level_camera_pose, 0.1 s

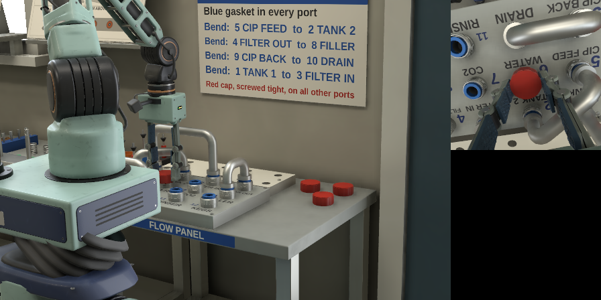R -153 458 1699, 0 100 0, -88 0 48, 46. Base. Camera 527, -1 24 97, 100 2 0
R462614675500600500412500548046 B500500500

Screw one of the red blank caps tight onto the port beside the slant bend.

R462615674500600499412500547061
